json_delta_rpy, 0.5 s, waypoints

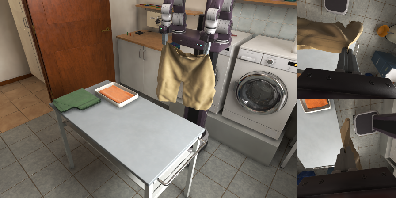R 369 -96 1298, 0 0 -100, -100 0 0, 3. L 360 226 1303, -1 0 -100, 0 100 0, 3. Base. Camera 1540 749 1727, -65 -54 -54, -65 76 2

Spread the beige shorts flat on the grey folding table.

{"right": {"position": {"x": 0.7, "y": -0.3, "z": -43.8}, "rotation": {"roll": 0.0, "pitch": 0.1, "yaw": 0.1}, "grip": 0.00}, "left": {"position": {"x": 0.1, "y": 0.3, "z": -43.9}, "grip": 0.06}, "base": {"forward": -0.2, "left": 0.0, "turn_left": 0.0}}
